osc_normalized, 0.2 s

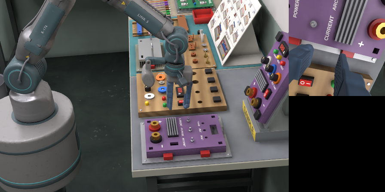R 488 -232 881, -11 2 -99, -95 29 11, 39. Base. Camera 1 -1546 1827, 24 81 -54, 94 -33 -7

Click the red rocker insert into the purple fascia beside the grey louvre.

[0.143, 0.207, -0.027, 0.002, 0.002, 0.007, 0.13, 0.000, 0.000, 0.000]
